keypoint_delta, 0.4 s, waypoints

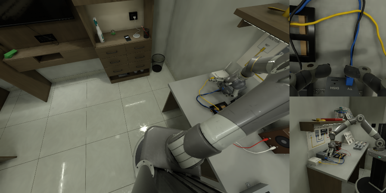R 624 645 435, -1 100 4, -34 -4 94, 22, tips 0 -24 158, 30 125 157, 0 22 160, -30 122 159. Base. Camera 742, 0 86 51, 100 0 0

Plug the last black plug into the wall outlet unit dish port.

R348518501505500507487501487t500500499i500500500m500500500r500504496 B500500500
